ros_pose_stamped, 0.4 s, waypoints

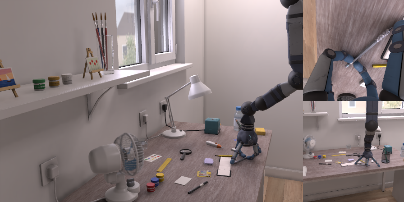R 117 129 -1, -1 1 -100, 83 56 0, 7, tips 0 -12 132, 111 0 133, 0 11 132, -111 0 132. Base. Camera -1269 662 599, 98 -5 -20, -6 -100 -3
pose: {position: {x: 0.1170, y: 0.1294, z: -0.0005}, orientation: {x: -0.471, y: -0.882, z: -0.004, w: 0.006}}
gripper: {position: 0.0066}
thumb: {thumb_x: 0.0000, thumb_y: -0.0116, thumb_z: 0.1321}
index: {index_x: 0.1105, index_y: 0.0000, index_z: 0.1326}
middle: {middle_x: 0.0000, middle_y: 0.0110, middle_z: 0.1316}
ring: {ring_x: -0.1106, ring_y: 0.0001, ring_z: 0.1325}
base: {forward: 0.0000, left: 0.0000, turn_left: 0.000}

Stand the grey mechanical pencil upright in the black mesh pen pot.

pose: {position: {x: 0.1158, y: 0.1287, z: 0.0114}, orientation: {x: -0.472, y: -0.882, z: -0.002, w: 0.004}}
gripper: {position: 0.0021}
thumb: {thumb_x: 0.0000, thumb_y: -0.0092, thumb_z: 0.1308}
index: {index_x: 0.1038, index_y: 0.0001, index_z: 0.1372}
middle: {middle_x: 0.0001, middle_y: 0.0087, middle_z: 0.1306}
ring: {ring_x: -0.1038, ring_y: 0.0001, ring_z: 0.1382}
base: {forward: 0.0007, left: 0.0000, turn_left: 0.001}
